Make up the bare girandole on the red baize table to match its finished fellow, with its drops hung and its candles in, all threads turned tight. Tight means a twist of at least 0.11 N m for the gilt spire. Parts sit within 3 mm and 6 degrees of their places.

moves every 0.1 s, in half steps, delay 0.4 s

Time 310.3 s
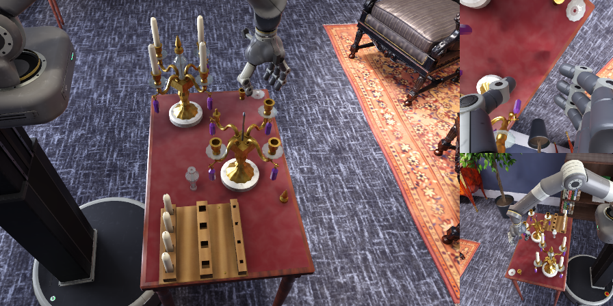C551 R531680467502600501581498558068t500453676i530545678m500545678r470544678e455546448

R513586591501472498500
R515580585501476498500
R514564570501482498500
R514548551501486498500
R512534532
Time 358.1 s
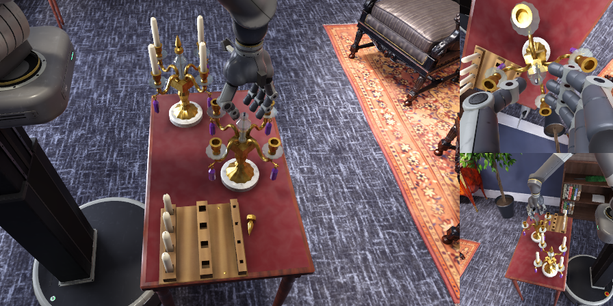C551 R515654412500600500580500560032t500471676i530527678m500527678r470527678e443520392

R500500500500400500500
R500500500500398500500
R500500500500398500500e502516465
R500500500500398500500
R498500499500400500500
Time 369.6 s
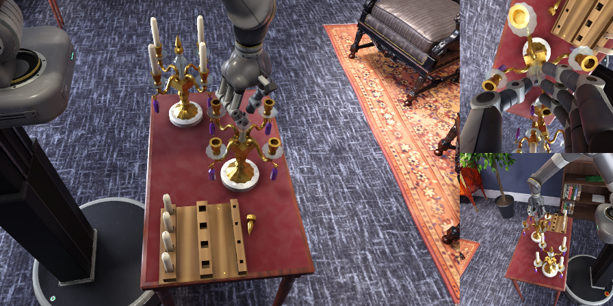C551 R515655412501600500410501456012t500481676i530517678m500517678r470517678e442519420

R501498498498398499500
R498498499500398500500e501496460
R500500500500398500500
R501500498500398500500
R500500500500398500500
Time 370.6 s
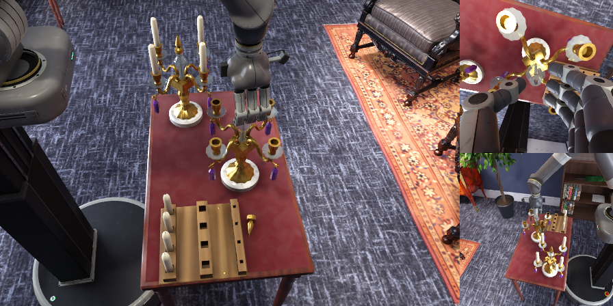C551 R515655412501600500538500407033t500471676i530527678m500527678r470527678e442518408

R498500499500400500500
R501500498502398501500
R500500500500398500500
R500500500500398500500
R500500500499398502500
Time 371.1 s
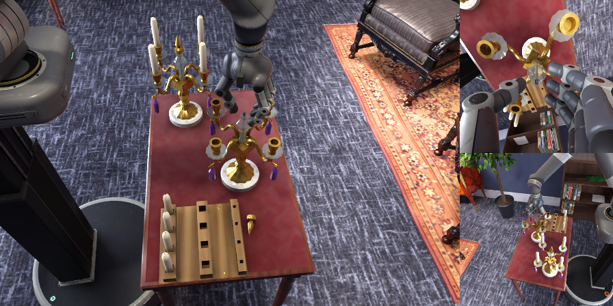C551 R515655412501600500598499480033t500471676i530527678m500527678r470527678e443519399

R501500498500400500500
R500500500500400500500
R499500502500398500500
R500500500500398500500
R501500498500400500500e502514465
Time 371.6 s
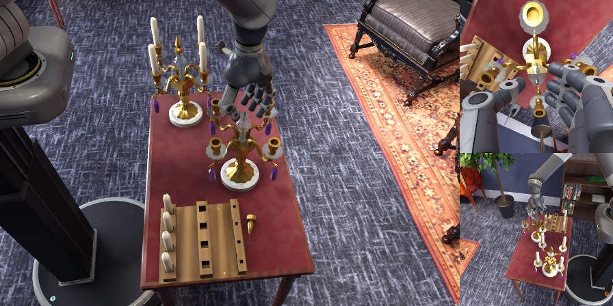C551 R515655412500600500570500571033t500471676i530527678m500527678r470527678e444521390

R500500500500400500500
R500500500500398500500
R500500500500398500500
R500502500500398500500
R500500500500398500500
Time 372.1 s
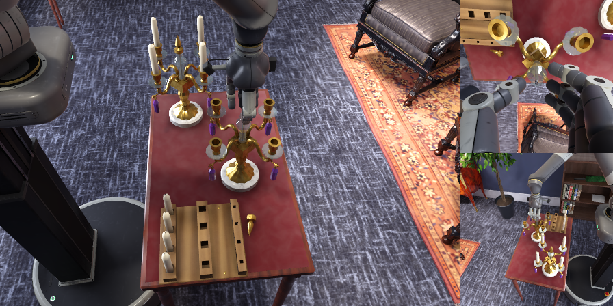C551 R515655412500600500480500598033t500471676i530527678m500527678r470527678e444524382

R500500500500404500500t500505500i500495500m500496500r500494500
R499500502500422500500t500510500m500490500e502514475
R500500500500444500500t500505500i500495500r500494500
R500500500500470500500t500505500i500495500m500496500r500494500
R500500500t500501500i500498500r500499500
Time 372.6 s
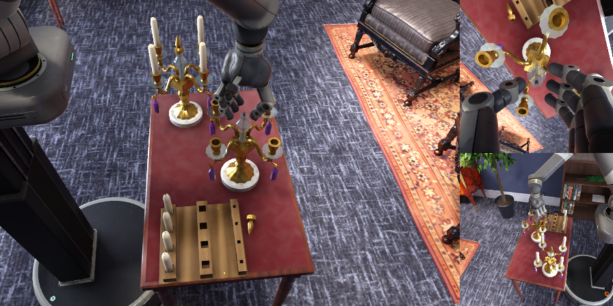C551 R515654412500600500407500537033t500471676i530527678m500527678r470527678e445527374

Rt500504499i500498499m500499500r500498499
Rt500503500i500497500r500498500
R500500500500510500500t500502499i500498499r500497499
R500500500500548500500t500504498i500497499m500498499r500496499
R500500500500584500500t500501500i500499500m500499500r500499500
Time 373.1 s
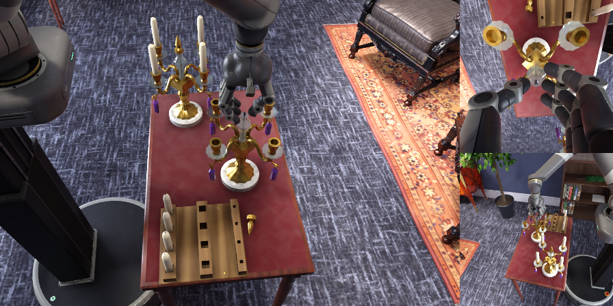C551 R515655412500600500400500502018t500478676i530520678m500519678r470519678e445530370

R498500499500600500500t500503500i500499500m500499500r500499500
R500500500500604500500t500503500i500499500m500498500r500499500
R500498500500604500500t500498501i500501500m500501500r500501500e497486527
R500500500500604500500t500498501i500500501m500501500
R498500499500604500500
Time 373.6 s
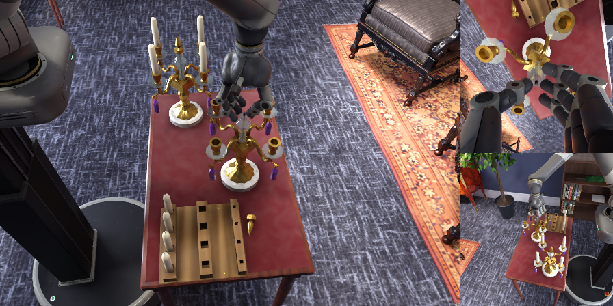C551 R515655412500600500411500545012t500482675i530517677m500517677r470516678e445528373

R500500500500604500500
R500498500500604500500
R500500500500604500500
R500500500500604500500
R500500500500604500500e500492525
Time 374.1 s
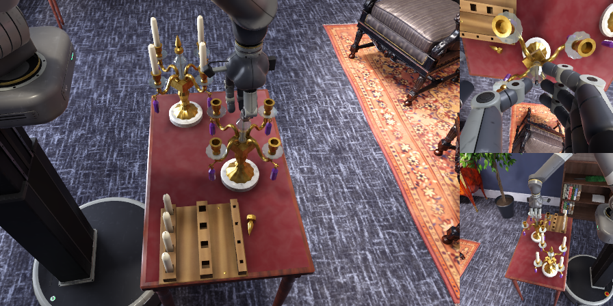C551 R515655412500600500491500600013t500481676i530517678m500517678r470517678e444524381

R500500500500604500500
R500500500500604500500
R500498500500604500500
R500498500500604500500
R498500499500604500500
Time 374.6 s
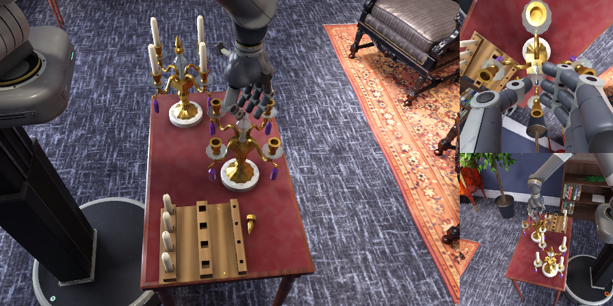C551 R515655412500600500573500568013t500481676i530517678m500517678r470517678e444521390

R498500499500604500500
R500500500501604498500
R500500500501604498500
R500500500500604500500e500500525
R500500500500604500500
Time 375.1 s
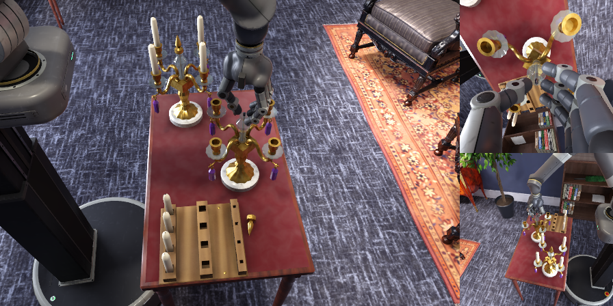C551 R515655411500600500593500464013t500481676i530517678m500517678r470517678e443519399

R500500500500604500500
R499500502500604500500
R499500502500604500500
R500500500500604500500
R501500498500604500500
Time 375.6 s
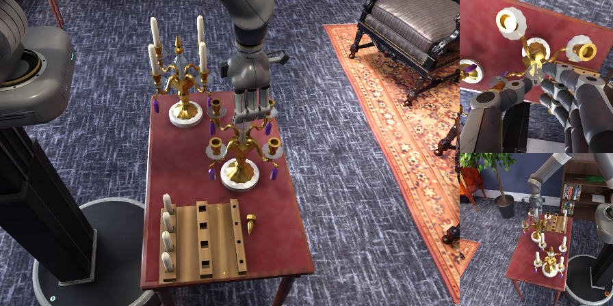C551 R515655411500600500529500404013t500481676i530517678m500517678r470517678e443519407

R500500500500600500500
R500500500500582500500
R500500500500556500500t500495500i500504499m500504500r500504500e499502515
R500500500500516500500t500490500i500510499m500510500r500510500
R500500500500476500500t500490500i500510500
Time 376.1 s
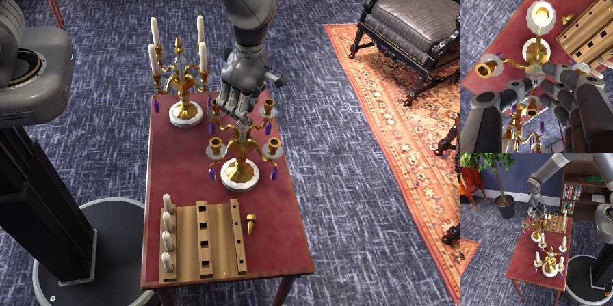C551 R515655412500600500427501431013t500481676i530517678m500517678r470517678e442519417

R500500500500436500500
R500500500498408499500
R501500498498398499500i500501500
R498500499500396500500
R500500500500396500500
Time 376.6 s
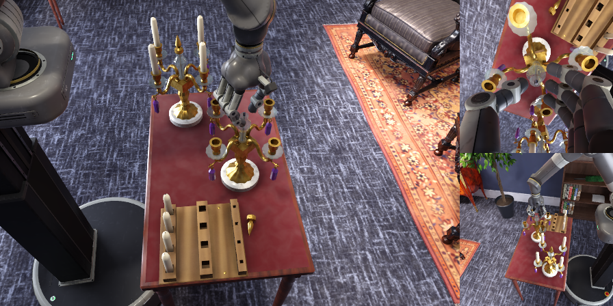C551 R515655412500600501413501451027t500474676i530524678m500525678r470525678e442519420

R500500500500396500500e501500460
R500500500500396500500
R501498498500398500500
R500500500499398502500
R500500500499398502500
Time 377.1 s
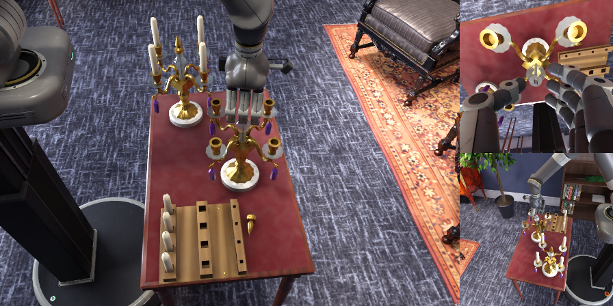C551 R515655412501600500489500401033t500471676i530527678m500527678r470527678e442519412

R500500500502398501500
R498500499502398501500
R498500499500398500500
R500500500500396500500e502506463
R500500500500396500500
